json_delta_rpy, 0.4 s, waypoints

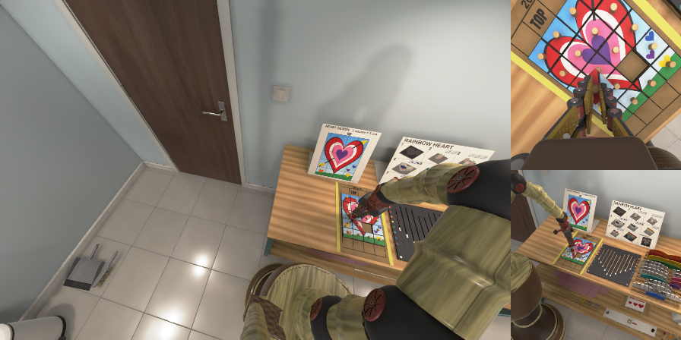R 509 -159 69, 11 -8 -99, -64 -77 -1, 9. Base. Camera 43 216 905, 52 21 -83, 36 -93 0

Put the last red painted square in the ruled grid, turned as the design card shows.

{"arm": {"position": {"x": -25.5, "y": -74.4, "z": -22.0}, "rotation": {"roll": -0.1, "pitch": 0.6, "yaw": 4.2}, "grip": 0.00}}
